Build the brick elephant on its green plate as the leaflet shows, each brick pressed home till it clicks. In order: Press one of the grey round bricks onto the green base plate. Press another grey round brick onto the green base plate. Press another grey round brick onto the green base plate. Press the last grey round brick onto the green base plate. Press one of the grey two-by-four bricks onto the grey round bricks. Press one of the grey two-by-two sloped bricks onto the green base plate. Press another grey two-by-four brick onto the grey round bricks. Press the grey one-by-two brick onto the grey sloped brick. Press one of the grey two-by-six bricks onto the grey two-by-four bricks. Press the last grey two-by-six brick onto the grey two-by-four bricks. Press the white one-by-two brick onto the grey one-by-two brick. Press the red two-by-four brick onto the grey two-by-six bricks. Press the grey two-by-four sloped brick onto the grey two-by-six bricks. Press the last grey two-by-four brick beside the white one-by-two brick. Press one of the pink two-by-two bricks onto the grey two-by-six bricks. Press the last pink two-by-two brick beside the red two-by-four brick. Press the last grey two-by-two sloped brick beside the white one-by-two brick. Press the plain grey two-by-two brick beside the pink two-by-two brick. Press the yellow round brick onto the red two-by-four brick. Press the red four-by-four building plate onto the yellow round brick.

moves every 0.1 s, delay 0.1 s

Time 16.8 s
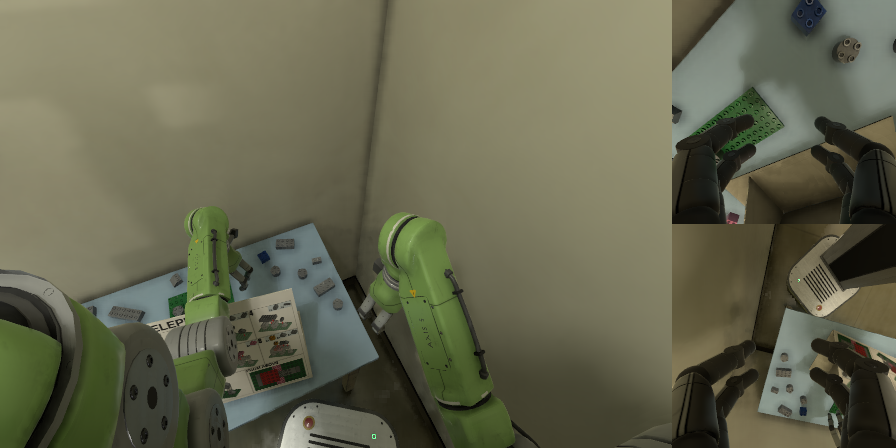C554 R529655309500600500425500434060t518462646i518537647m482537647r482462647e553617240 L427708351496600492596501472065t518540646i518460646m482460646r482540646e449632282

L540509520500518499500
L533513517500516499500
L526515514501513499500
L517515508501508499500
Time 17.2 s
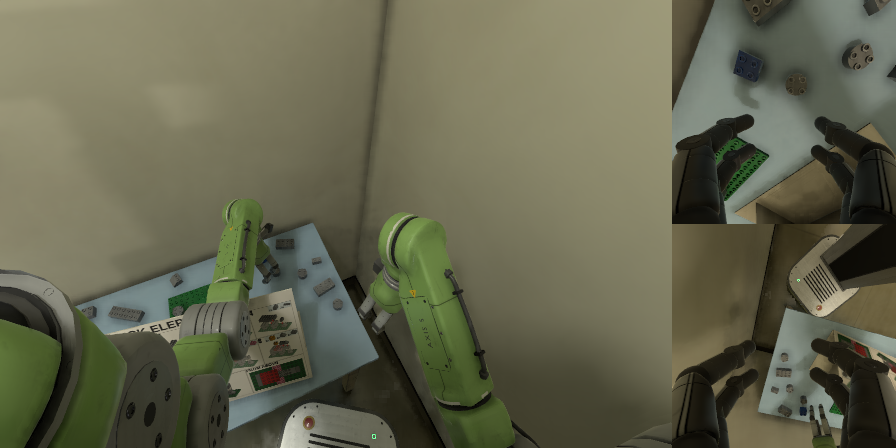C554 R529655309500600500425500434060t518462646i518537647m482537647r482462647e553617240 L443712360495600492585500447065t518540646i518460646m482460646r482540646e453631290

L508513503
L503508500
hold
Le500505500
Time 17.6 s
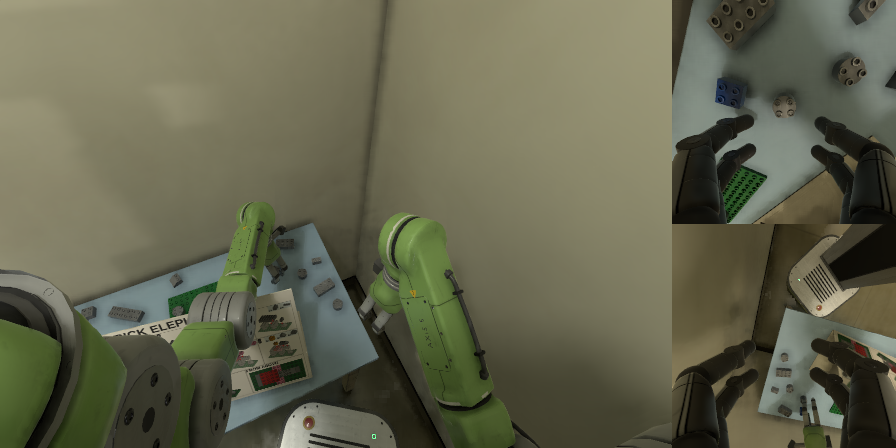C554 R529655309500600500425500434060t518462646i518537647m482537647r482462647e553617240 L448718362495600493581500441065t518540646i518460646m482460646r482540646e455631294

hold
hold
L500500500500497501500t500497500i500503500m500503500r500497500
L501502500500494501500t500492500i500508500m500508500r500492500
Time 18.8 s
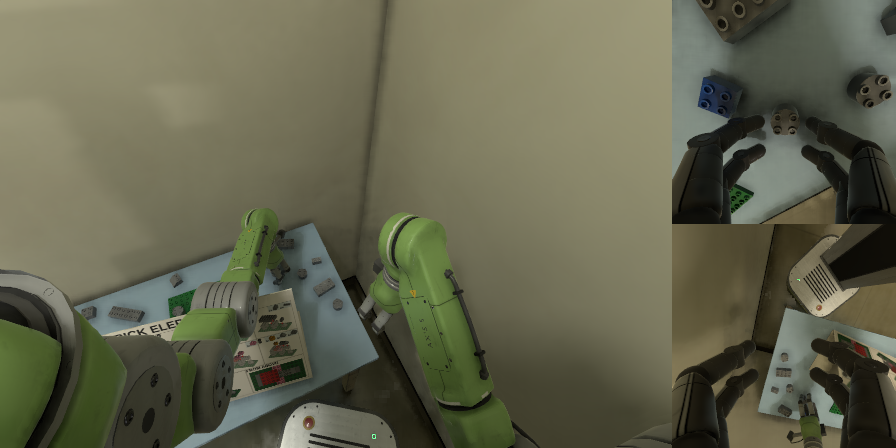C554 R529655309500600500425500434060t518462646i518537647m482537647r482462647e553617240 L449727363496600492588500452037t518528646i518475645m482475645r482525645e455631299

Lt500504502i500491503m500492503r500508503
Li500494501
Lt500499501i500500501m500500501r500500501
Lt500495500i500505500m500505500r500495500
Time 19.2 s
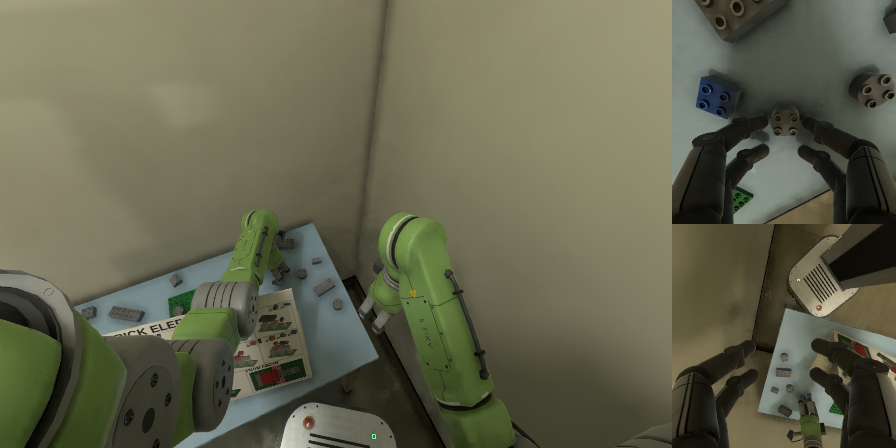C554 R529655309500600500425500434060t518462646i518537647m482537647r482462647e553617240 L449727363496600492588500452039t518528647i518473646m482474647r482526647e455631299

Lt500494500i500505500
Lt500494500i500505500m500505500r500495500
Lt500495498i500508498m500507498r500493498
Lt500485494i500522491m500521491r500479491
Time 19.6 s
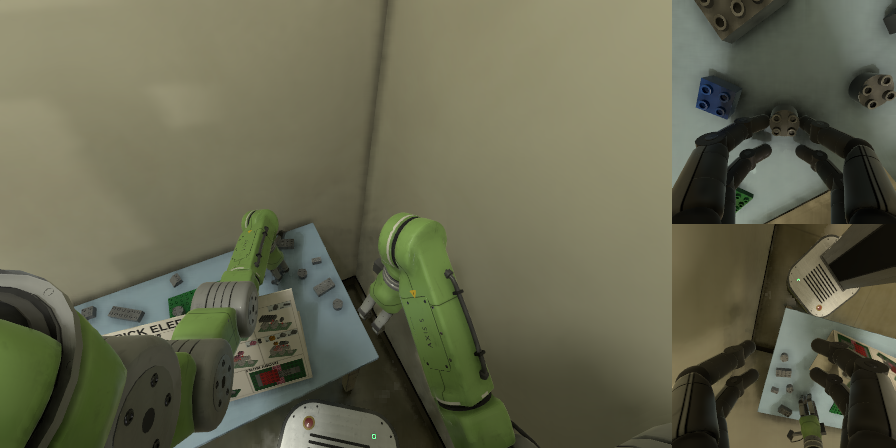C554 R529655309500600500425500434060t518462646i518537647m482537647r482462647e553617240 L449727363496600492588500452030t518522647i518477647m482479647r482521647e455631299

Lt500477489i500534483m500530484r500470484
Lt500479491i500531486m500522489r500478489
Lt500479491m500513494r500487494
Lt500480493i500528489m500511496r500489496
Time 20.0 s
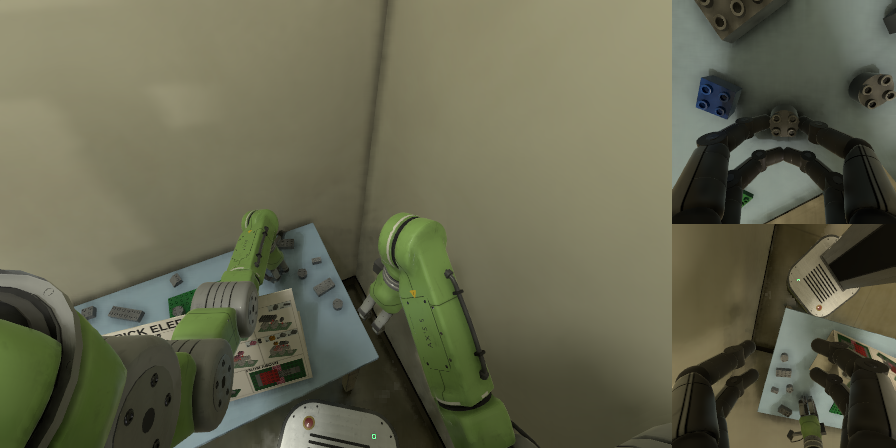C554 R529655309500600500425500434060t518462646i518537647m482537647r482462647e553617240 L449727363496600492588500452026t518520646i518479646m482495640r482505640e455631299

Lt501481493i500527489m500510496r500490496
L500498499t501480492i500530487m500513494r500487494
L498493498t500474488i500537481m500520488r500480488
L494488497i500538480m500521488r500479488
L488485494500498500500t500472487i500539479m500522487r500478487
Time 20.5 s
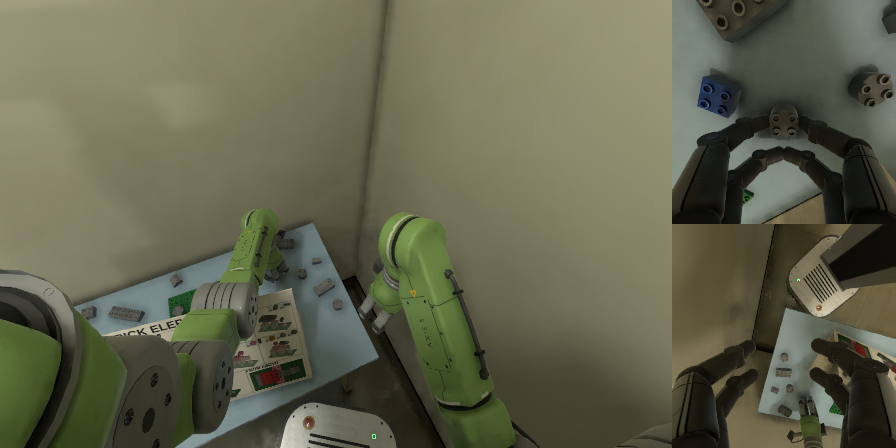C554 R529655309500600500425500434060t518462646i518537647m482537647r482462647e553617240 L449726363496600492588500452026t519520646i518479646m482495641r482505641e455631298

L482485491500495500500
L478489490500491500500
L475492489500487500500t500473487
L472494488500484500500
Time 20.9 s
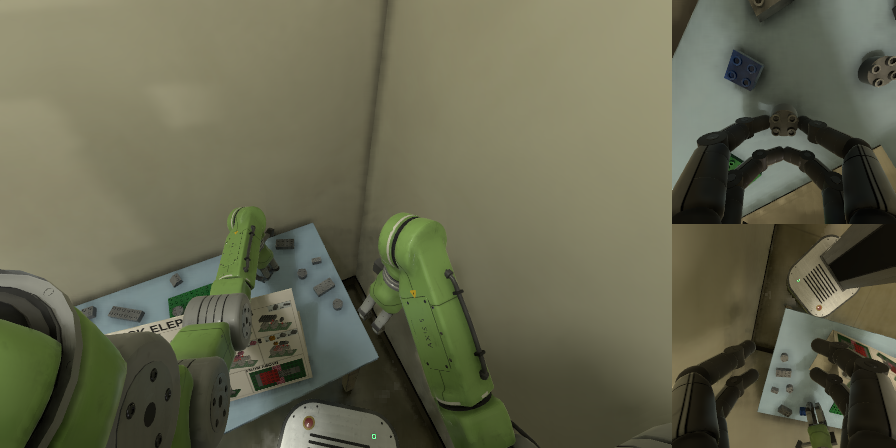C554 R529655309500600500425500434060t518462646i518537647m482537647r482462647e553617240 L441720360496600492591500459025t519520646i518479646m482495641r482505641e452632292

L470496487500482501500
L469498487500482501500
L468498487501482500500
L468499486500482500500
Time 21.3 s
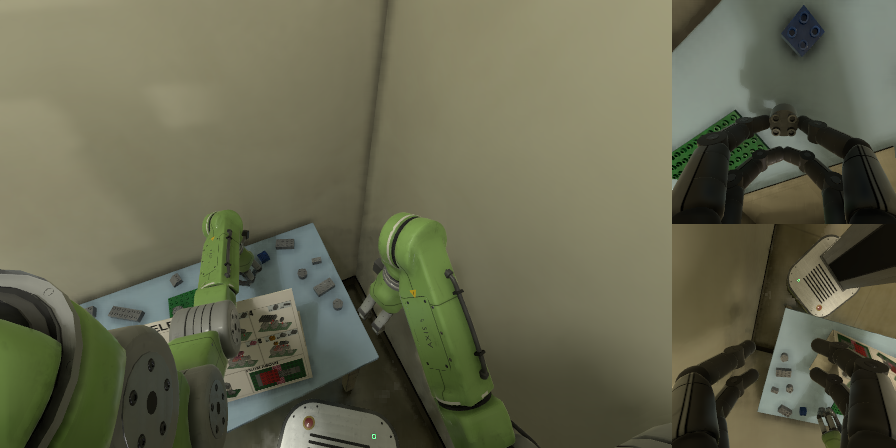C554 R529655309500600500425500434060t518462646i518537647m482537647r482462647e553617240 L429719355498600492599500484025t519520646i518479646m482495641r482505641e448633288

L469499486500482501500
L469499486500481501500
L469499486500481500500
L469499487500482500500
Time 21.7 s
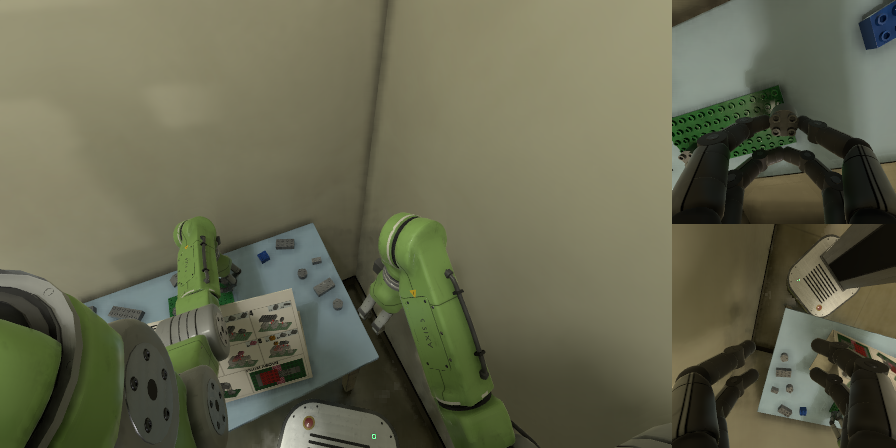C554 R529655309500600500425500434060t518462646i518537647m482537647r482462647e553617240 L415718349501600492599500512025t519520646i518479646m482495641r482505641e443632286

L470498487499484501500
L475498489499486501500
L480498491500489501500
L484499492500494500500
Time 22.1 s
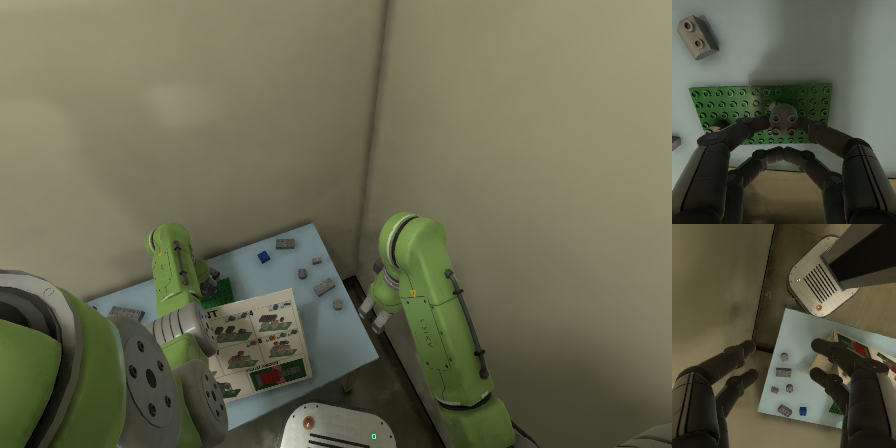C554 R529655309500600500425500434060t518462646i518537647m482537647r482462647e553617240 L402718344503600492593500536025t519520646i518479646m482495641r482505641e438631286

L487500493
L493500496500500501500
L498499498
hold
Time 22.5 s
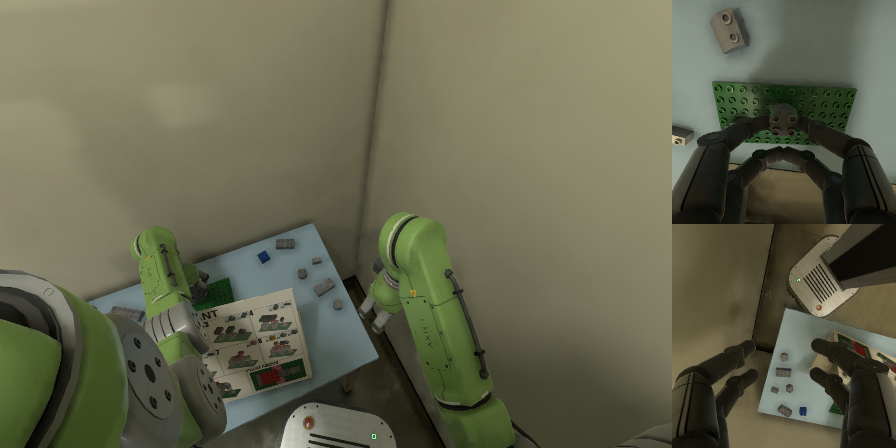C554 R529655309500600500425500434060t518462646i518537647m482537647r482462647e553617240 L396719341504600492591500542025t519520646i518479646m482495641r482505641e435631286

Le500506500
hold
hold
L502502498500501500500i501539479
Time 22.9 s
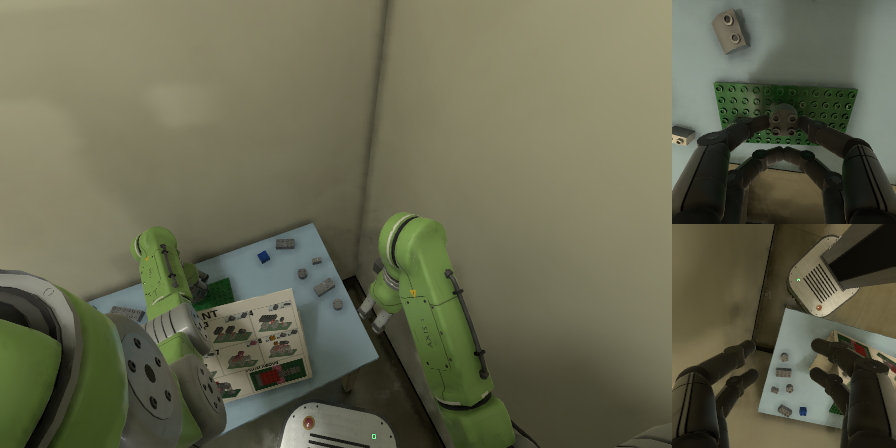C554 R529655309500600500425500434060t518462646i518537647m482537647r482462647e553617240 L396718341503600492591500541025t519520646i518479646m482495641r482505641e435632285

L502504498500502500500i501539479
L502507499500502500500i501539479
L501509500i501539479
L501510499i501539479
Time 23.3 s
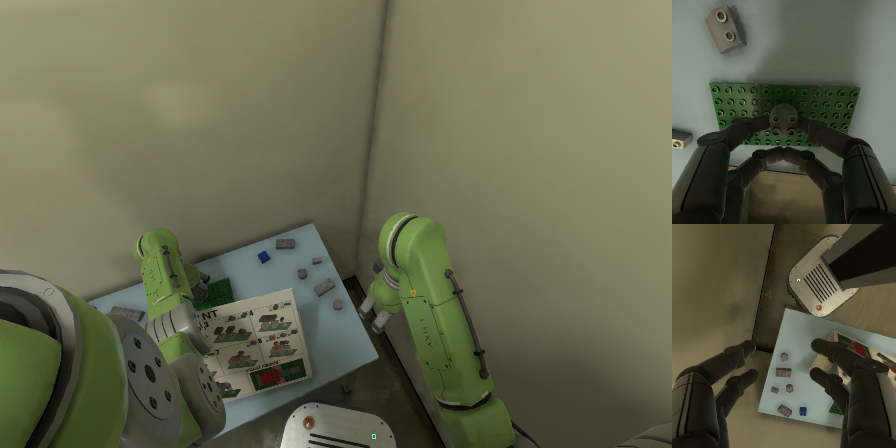C554 R529655309500600500425500434060t518462646i518537647m482537647r482462647e553617240 L396721341503600492592500539025t519520646i518479646m482495641r482505641e435632286

L501508499i501539479
L500505499i501539479
L500503499i502539479
Li502539479
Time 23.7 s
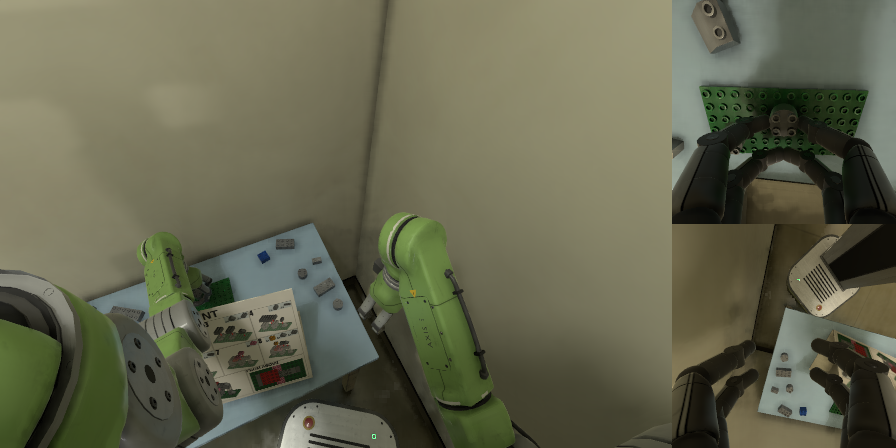C554 R529655309500600500425500434060t518462646i518537647m482537647r482462647e553617240 L396724341503600492592500539025t519520646i518479646m482495641r482505641e435632287

Li502539479
Li502539479
Li502540479
L501500499i502540479
L501502499i502539479
L502505498i502539479
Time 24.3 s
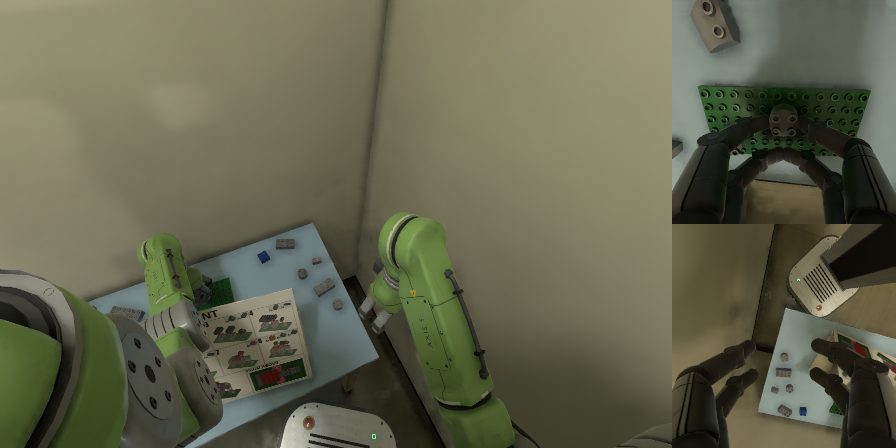C554 R529655309500600500425500434060t518462646i518537647m482537647r482462647e553617240 L396725341503600492592500539025t519520646i518479646m482495641r482505641e434632287

L503509497i502539479
L503513496i502539479
L503511495i502539480
L503510495
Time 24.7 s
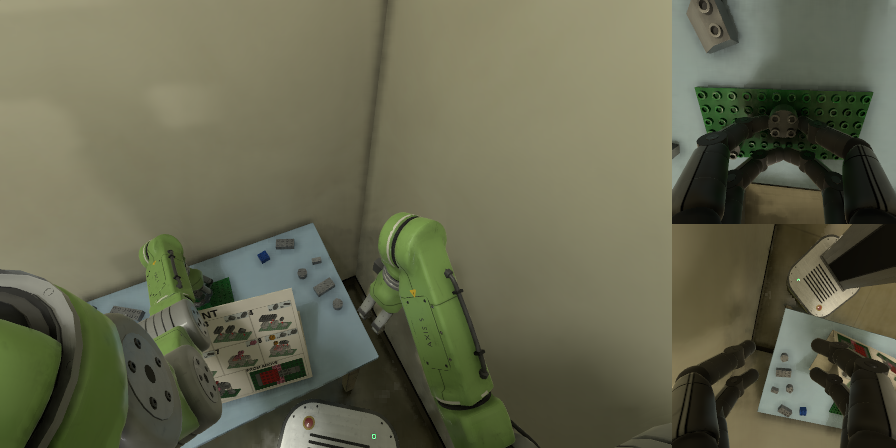C554 R529655309500600500425500434060t518462646i518537647m482537647r482462647e553617241 L396726342502600493592501539025t518519645i518479646m482495641r482505641e434633288

L502506496
L501503497
L501501498
L501499498
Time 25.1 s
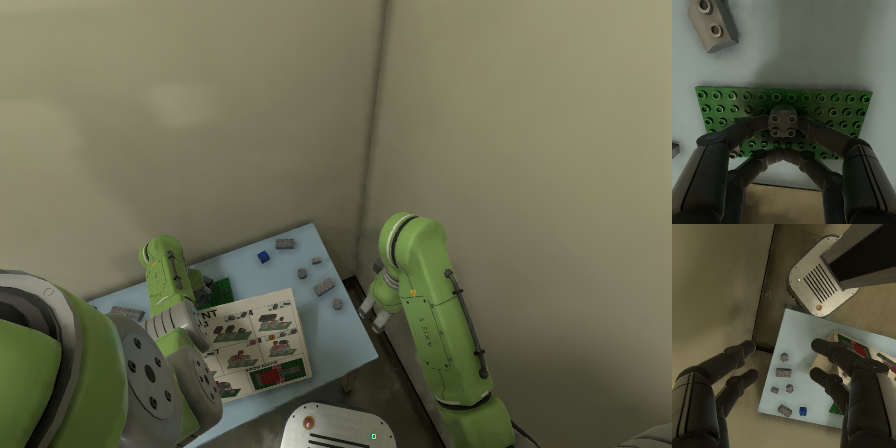C554 R529655309500600500425500434060t518462646i518537647m482537647r482462647e553617241 L396726341502600493592500539025t519519646i518479646m482495641r482505641e434633287

L501499498
hold
hold
Lt500474488i500538481m500521488r500480488
Lt500487495i500520493m500510495r500490495
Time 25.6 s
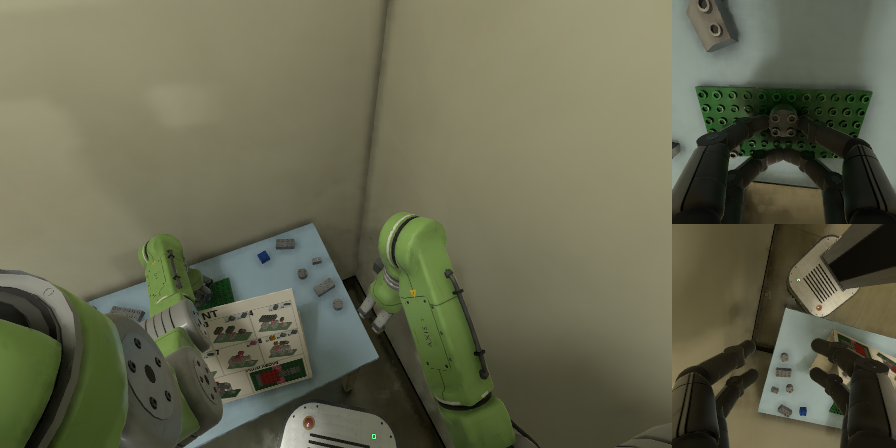C554 R529655309500600500425500434060t518462646i518537647m482537647r482462647e553617240 L397726341503600492592500539025t519519646i518479646m482495641r482505641e434632287

Lt500501500i500501500m500501500r500499500
L501499499i500499500m500499500r500501500
Lt500501500i500499500m500499500r500501500
Lt500501500i500499500m500499500r500501500
Lt500503500i500498500m500498500r500502500
L500497500500499500500t500510500i500491500m500484503r500516503
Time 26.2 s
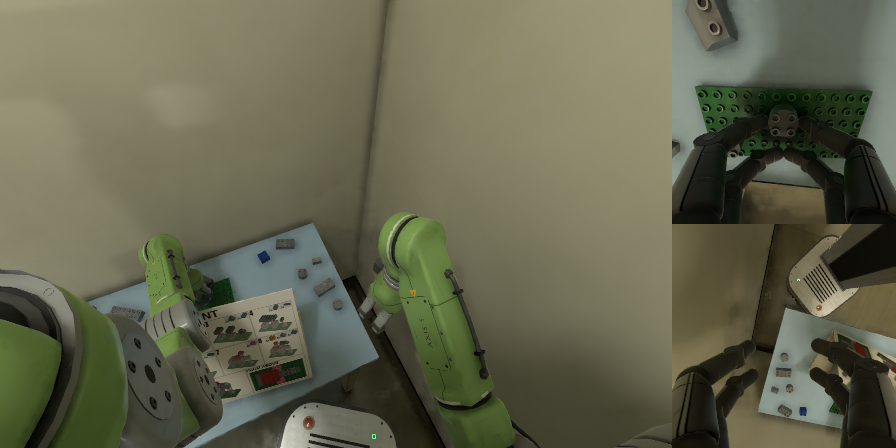C554 R529655309500600500425500434060t518462646i518537647m482537647r482462647e553617240 L397726341503600492592500539031t519522646i518476646m482492642r482508642e435632287

L500494500t500515500i500486500m500476504r500524504
L502490500t500516500i500484500m500473503r500527503
L506487500t500509500i500491500
L514482502500501500500m500489501r500511501e509502493
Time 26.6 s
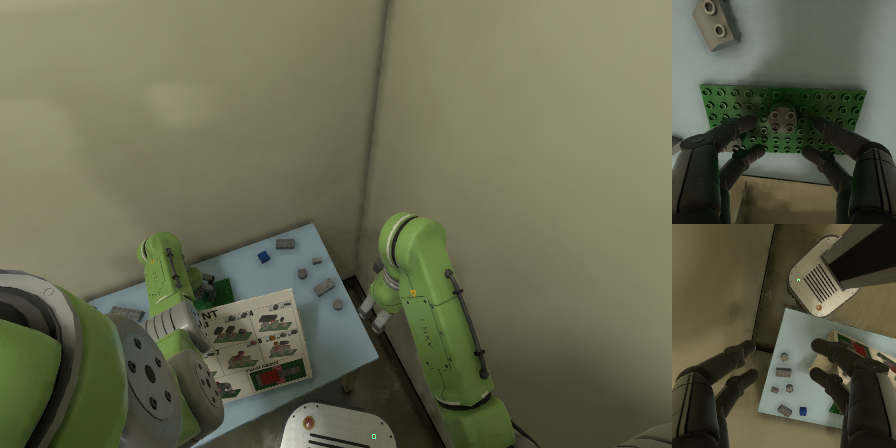C554 R529655309500600500425500434060t518462646i518537647m482537647r482462647e554617240 L397723341503600492592500540062t519539646i518461647m482467646r482532646e435632286

L523480504500502500500e513503492
L534482507500504500500e516503493
L542485509500505499500m500499500
L547490510499506499500
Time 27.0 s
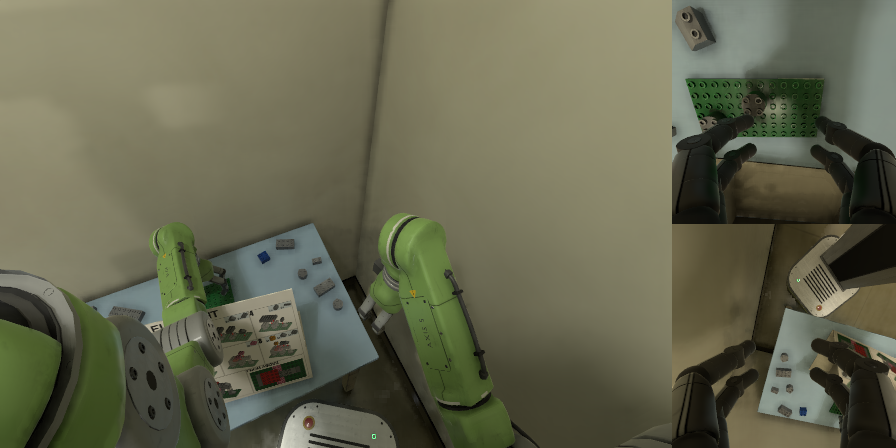C554 R529655309500600500425500434060t518462646i518537647m482537647r482462647e553617240 L409716344502600492593501536065t519541646i518460647m482460647r482540647e441634283

L549493511499506499500
L549496511500506499500
L549498512500506499500
L550499511500506499500
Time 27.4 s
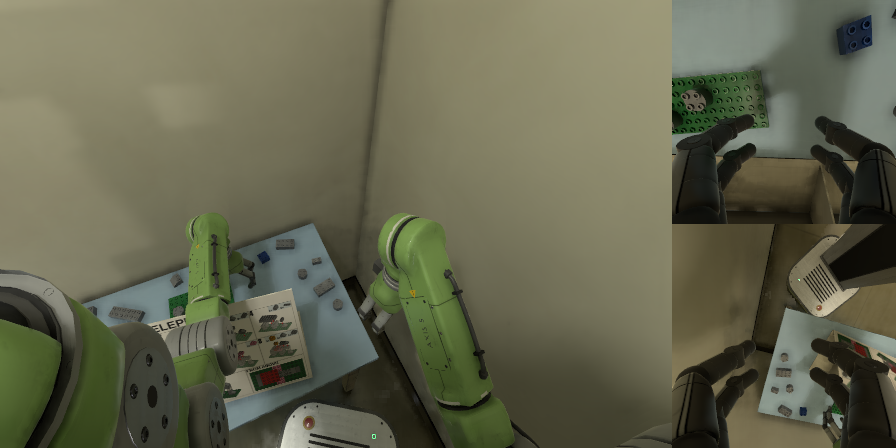C554 R529655309500600500425500434060t518462646i518537647m482537647r482462647e553617240 L430713349502600491596500527065t519541646i518460647m482460647r482540647e448634282

L549499512501506500500
L549501511500506499500
L549501511500507499500
L548502511500507499500
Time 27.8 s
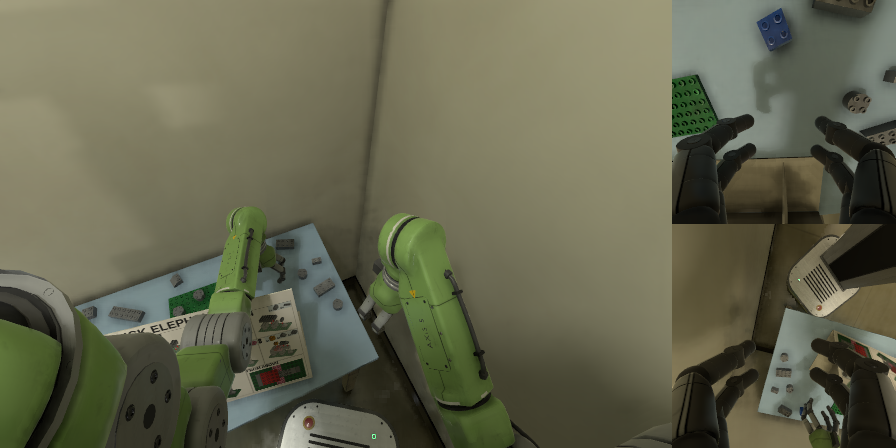C554 R529655309500600500425500434060t518462646i518537647m482537647r482462647e553617240 L451714355501600491598501518065t519541646i518460647m482460647r482540647e454633285

L546504510500506499500
L540506508500504499500
L532507507501503499500
L521507504
